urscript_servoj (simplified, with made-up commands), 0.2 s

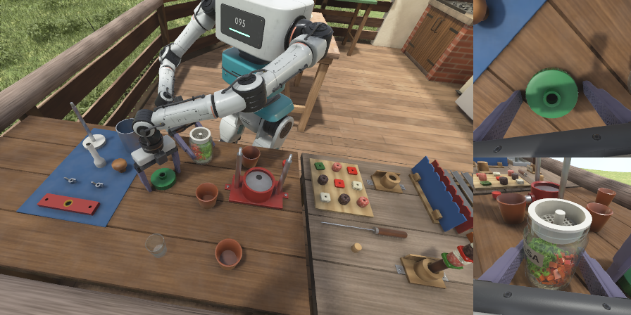R joints 35 31 -64 92 -78 41 -68, 407 79 47, 0 91 -42, 100 0 0, 88. L joints 79 4 -101 43 90 -74 130, 587 71 14, 0 0 -100, -100 0 0, 112. Torso joints 375. Base. Camera 764 568 670, -51 -44 -74, -70 71 6
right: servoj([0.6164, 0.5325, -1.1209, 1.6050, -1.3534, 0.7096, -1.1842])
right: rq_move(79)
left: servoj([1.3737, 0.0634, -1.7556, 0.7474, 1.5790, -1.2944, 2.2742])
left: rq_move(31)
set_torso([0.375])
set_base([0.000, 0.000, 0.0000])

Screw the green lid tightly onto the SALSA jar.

right: servoj([0.6148, 0.5320, -1.1199, 1.6049, -1.3521, 0.7094, -1.1865])
right: rq_move(107)
left: servoj([1.3739, 0.0635, -1.7554, 0.7484, 1.5791, -1.2946, 2.2747])
left: rq_move(111)
set_base([0.000, 0.000, 0.0002])
